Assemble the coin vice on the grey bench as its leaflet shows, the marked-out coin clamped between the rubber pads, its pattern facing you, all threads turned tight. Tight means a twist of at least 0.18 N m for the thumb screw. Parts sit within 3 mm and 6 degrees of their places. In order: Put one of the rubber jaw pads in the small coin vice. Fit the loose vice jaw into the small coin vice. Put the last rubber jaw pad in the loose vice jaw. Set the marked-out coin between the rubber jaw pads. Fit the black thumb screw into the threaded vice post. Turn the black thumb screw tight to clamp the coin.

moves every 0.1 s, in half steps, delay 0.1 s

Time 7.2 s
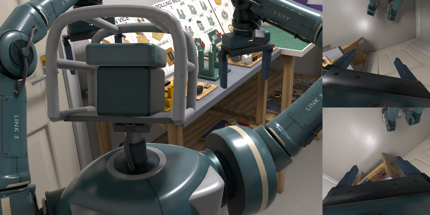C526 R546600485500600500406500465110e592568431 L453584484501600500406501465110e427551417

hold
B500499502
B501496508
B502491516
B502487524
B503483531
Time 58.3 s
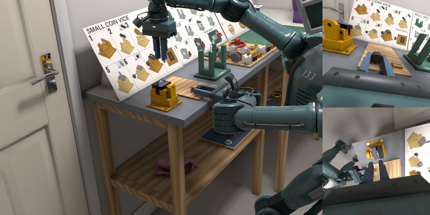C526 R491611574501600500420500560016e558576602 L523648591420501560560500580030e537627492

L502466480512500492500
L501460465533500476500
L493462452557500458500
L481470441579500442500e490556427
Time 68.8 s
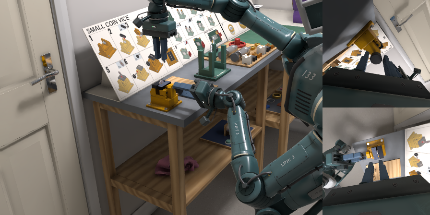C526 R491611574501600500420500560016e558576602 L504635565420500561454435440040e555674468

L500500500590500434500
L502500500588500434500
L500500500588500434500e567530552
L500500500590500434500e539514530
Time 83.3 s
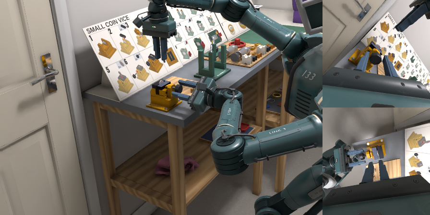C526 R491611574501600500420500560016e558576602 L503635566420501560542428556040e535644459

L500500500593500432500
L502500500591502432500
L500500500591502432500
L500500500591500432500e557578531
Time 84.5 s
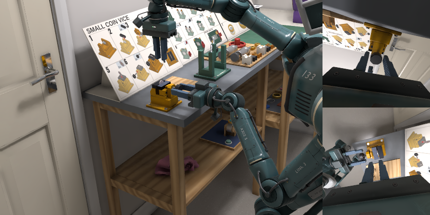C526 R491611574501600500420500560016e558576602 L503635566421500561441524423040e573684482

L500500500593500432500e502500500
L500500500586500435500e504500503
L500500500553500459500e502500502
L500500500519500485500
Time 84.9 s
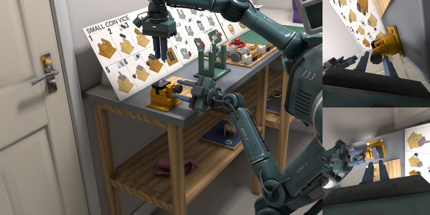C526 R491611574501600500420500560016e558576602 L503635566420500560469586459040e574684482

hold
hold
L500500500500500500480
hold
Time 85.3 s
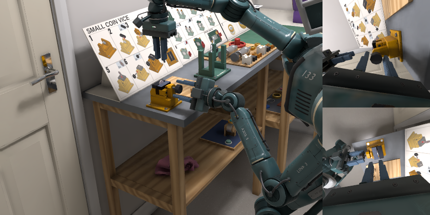C526 R491611574501600500420500560016e558576602 L503635566420500560472588462039e574684482

hold
hold
L502500500479500516500
L502500500445500542500
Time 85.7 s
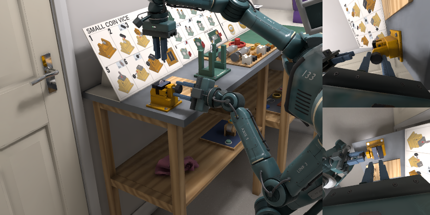C526 R491611574501600500420500560016e558576602 L503635566420500560471587461030e572684481

L502500500421500560500e420464440
L502500500412500564500
L500500500412500566500
L500500500414500567500e428436451
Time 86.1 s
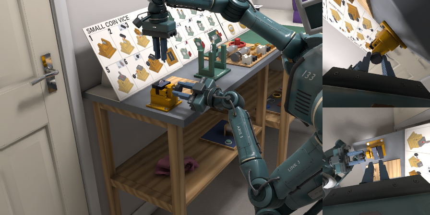C526 R491612574501600500420500560016e558576602 L503635566420500560443532424030e555674469

L500500500414500567500
L500500500412500566500
L500500500412500566500e444420473
L500500500414500567500
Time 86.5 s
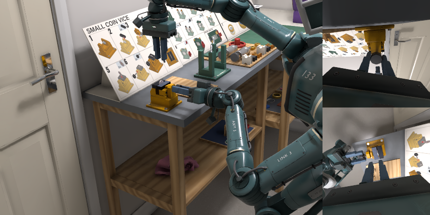C526 R491611574501600500420500560016e558576602 L503635566420500561447452430030e542658461

L500498500414500567500e456412483
L500498500414500567500
L500498500414500567500
L500498500414500567500e475408505
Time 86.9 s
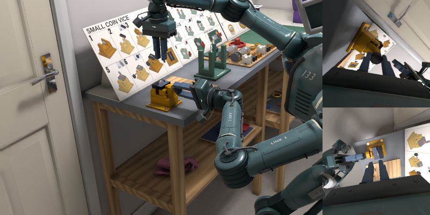C526 R491611574501600500420500560016e558576602 L503636566420501561485403481030e534639459

L500498500414500567500
L500498500413500569500
L502498502413502569500e492406519
L502496502415502569500
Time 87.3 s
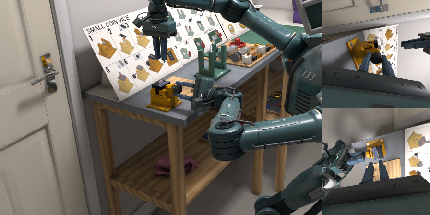C526 R491611574501600500420500560016e558576602 L503636566420501560532417545030e530619461

L502496502416502567500e506408532
L502496502416502567500
L502496502413502569500e521408541
L502496502413502569500
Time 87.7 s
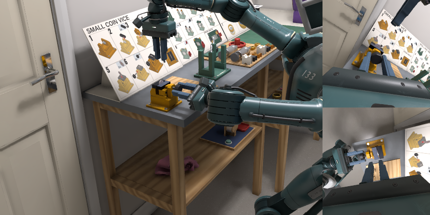C526 R491612574501600500420500560016e558576602 L503636566420501559559484579030e533598469

L504498503414504567500
L503498505414504567500e544418557
L503498505414502567500e538438548
L502498502414502567500e517476520
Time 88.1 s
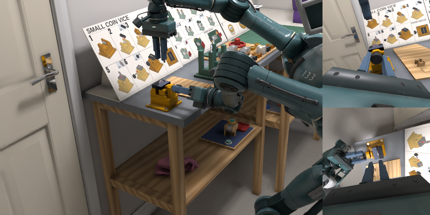C526 R491611574501600500420500560016e558576602 L502636566420500560547562563030e541582480

L502498502414502567500e500498500
L503498505412502566500e500498500
L503498505412502566500e507492507
L503498505412502566500e520478524
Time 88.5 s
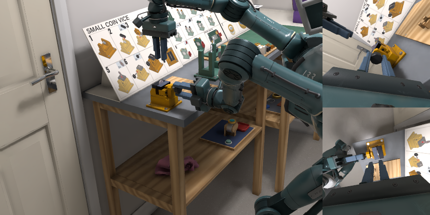C526 R491611574501600500420500560016e558576602 L502635566420501560505600506030e542581481

L503498505412502566500e532466537
L503500505411502568500
L503500505430502554500
L500500500521500484500
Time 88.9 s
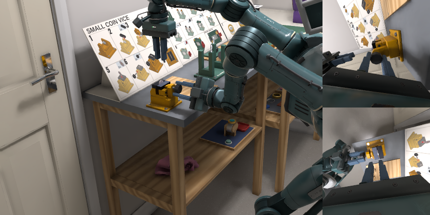C526 R491611574501600500420500560016e558576602 L502635566420500560461576448031e550573491

hold
hold
hold
hold
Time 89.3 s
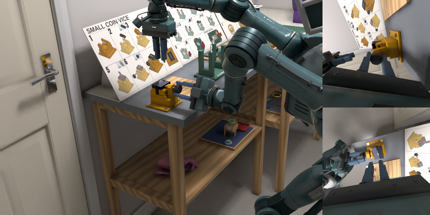C526 R491611574501600500420500560016e558576602 L502636566420501560471587460030e546577486

L498498500502498498518
hold
hold
hold
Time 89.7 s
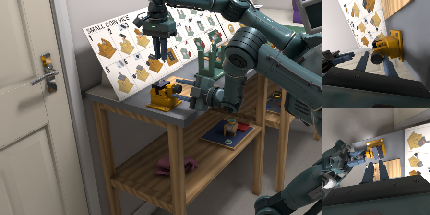C526 R491611574501600500420500560016e558576602 L502635566419500559472588461048e546577486

L505502497
L512502492
L521500484
L536500472
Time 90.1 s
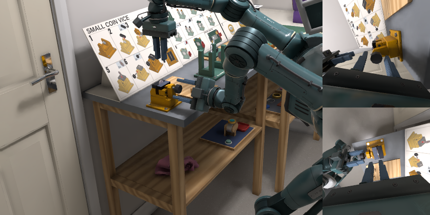C526 R491611574501600500420500560016e558576602 L504635564419501559472588461048e546576485

L548500464
L552500461
L550500465
L536500472
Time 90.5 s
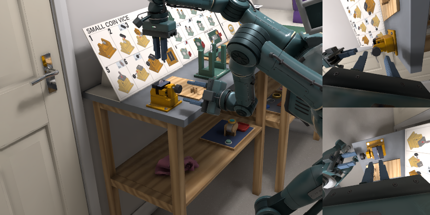C526 R491611574501600500420500560016e558576602 L514635557420501559472588461048e547573483

L521500484
L509500494
L502500498
hold
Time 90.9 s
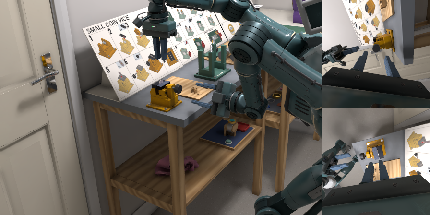C526 R491611574501600500420500560016e558576602 L518635554419501559472588461048e548572482

hold
hold
hold
hold
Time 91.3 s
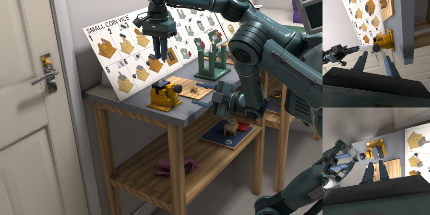C526 R491611574501600500420500560016e558576602 L518635554419501559472588461048e548572482

hold
hold
hold
hold
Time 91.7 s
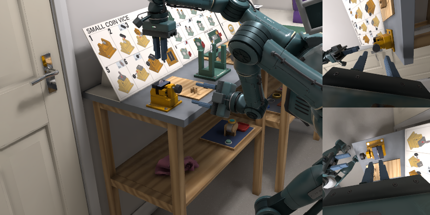C526 R491611574501600500420500560016e558576602 L518635554419501559472588461048e548572482

done
